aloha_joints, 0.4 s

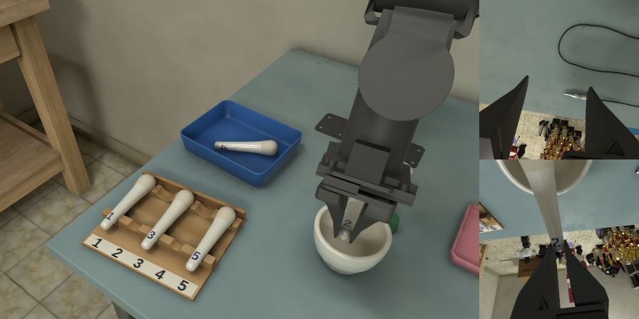R joints 12 2 101 50 92 4, 403 -232 935, 45 6 -89, -13 99 0, 13. L joints 1 26 76 80 90 2, 398 293 909, -2 0 -100, -2 100 0, 75. Camera 692 -185 1278, -62 -40 -67, -56 83 2
[0.014, 0.450, 1.321, 1.389, 1.566, 0.036, 1.00, 0.205, 0.027, 1.768, 0.881, 1.606, 0.065, 0.18]

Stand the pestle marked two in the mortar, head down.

[0.014, 0.450, 1.321, 1.389, 1.566, 0.036, 1.00, 0.206, -0.014, 1.838, 0.825, 1.616, 0.073, 0.11]
